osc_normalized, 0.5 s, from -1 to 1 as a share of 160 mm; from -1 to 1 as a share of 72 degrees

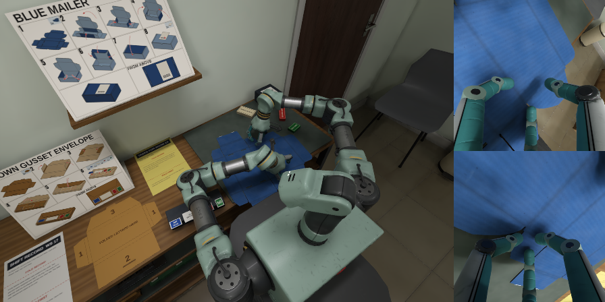R 546 -237 29, -1 24 -97, -4 97 24, 23, tips 0 -20 147, 17 9 147, -16 9 147. L 349 -233 39, 11 -58 -81, -19 -81 55, 57, tips 0 36 146, 31 -18 146, -34 -15 147. Base. Camera -42 234 862, 57 -29 -77, -52 -85 -6

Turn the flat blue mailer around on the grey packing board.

[0.439, 0.137, 0.004, 0.000, 0.000, 0.000, 0.68, 0.000, 0.000, 0.000, 0.000, 0.000, 0.000, 0.000, 0.000, 0.000, 0.435, -0.055, -0.006, 0.000, 0.000, 0.000, 0.20, 0.000, 0.000, 0.000, 0.000, 0.000, 0.000, 0.019, -0.019, -0.004, 0.000, 0.000, 0.000]
